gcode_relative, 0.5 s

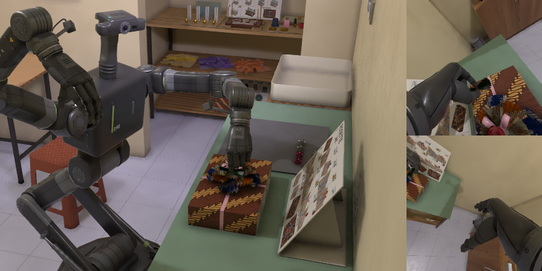R 353 -485 482, 0 0 -100, 100 0 0, 96, tips 15 -12 123, 21 106 124, 4 106 125, -13 107 122, -28 104 102. L 583 -99 183, -1 1 -100, -39 92 1, 2, tips 15 -33 124, 16 -57 126, 7 -45 62, -10 -43 56, -22 -42 50. Base. Camera 1149 -1321 977, -43 78 -45, 87 49 1

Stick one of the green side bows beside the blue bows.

T1 G91 G1 X0.1 Y0.4 Z0.2
T2 G91 G1 X-4.0 Y-24.2 Z-59.4 A-0.3 B-0.3 C-7.1 S0.0
